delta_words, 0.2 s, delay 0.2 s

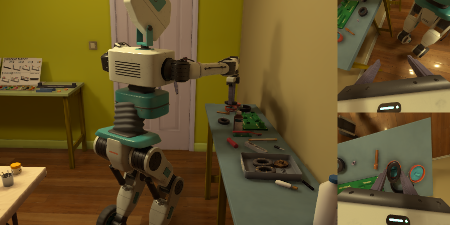R 406 545 1994, 1 100 -1, 41 1 91, 47. L 5 513 2090, 20 82 -54, -94 0 -33, 100. Base. Camera 608, 0 30 95, 100 -1 0

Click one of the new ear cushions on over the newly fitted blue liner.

R down 14 near 2 tipleft 1 close 5 B500500500
